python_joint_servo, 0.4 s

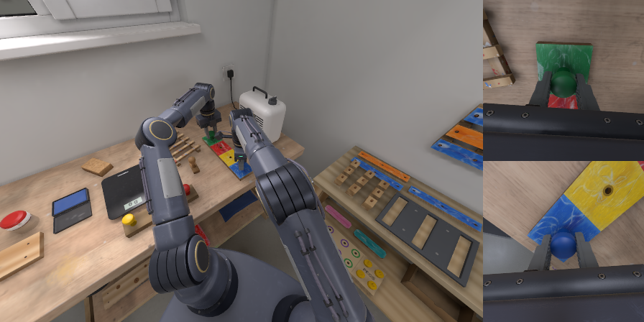R joints -59 71 -35 45 18 83 109, 468 214 48, 0 0 -100, 94 33 0, 32. L joints 31 49 36 45 -47 89 -128, 591 436 47, 0 0 -100, 85 -53 0, 32. Torso joints 443. Base. Camera 45 33 576, 62 26 -74, 39 -92 0
right.servo_j([-1.038, 1.247, -0.603, 0.781, 0.317, 1.450, 1.904])
right.gripper.move(0.032)
left.servo_j([0.543, 0.860, 0.637, 0.792, -0.816, 1.557, -2.239])
left.gripper.move(0.032)
torso.move(0.443)
base.move(0.000, 0.000, 0.000)

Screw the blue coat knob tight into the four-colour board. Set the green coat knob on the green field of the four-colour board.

right.servo_j([-1.039, 1.246, -0.603, 0.788, 0.317, 1.445, 1.903])
right.gripper.move(0.042)
left.servo_j([0.539, 0.866, 0.634, 0.781, -0.816, 1.560, -2.234])
left.gripper.move(0.042)
